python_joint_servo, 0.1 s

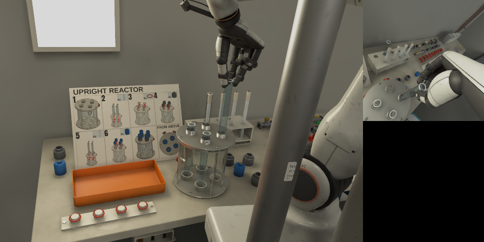R joints -33 -20 116 -68 99 60, 431 86 384, 0 0 -100, 61 -80 0, 14, tips 21 47 176, 33 83 177, 8 83 177, -14 61 79, -31 59 72. Torso joints 494. Base. Camera -405 374 642, 89 -16 -42, -15 -99 7
arm.servo_j([-0.579, -0.356, 2.032, -1.183, 1.733, 1.047])
arm.gripper.move(0.014)
arm.move_thumb(0.021, 0.047, 0.176)
arm.move_index(0.033, 0.083, 0.177)
arm.move_middle(0.008, 0.083, 0.177)
arm.move_ring(-0.014, 0.061, 0.079)
arm.move_little(-0.031, 0.059, 0.072)
torso.move(0.494)
base.move(0.000, 0.000, 0.000)

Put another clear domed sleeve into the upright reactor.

arm.servo_j([-0.581, -0.352, 2.107, -1.156, 1.650, 1.134])
arm.gripper.move(0.001)
arm.move_thumb(0.023, 0.069, 0.169)
arm.move_index(0.031, 0.073, 0.174)
arm.move_middle(0.008, 0.071, 0.172)
arm.move_little(-0.030, 0.059, 0.072)
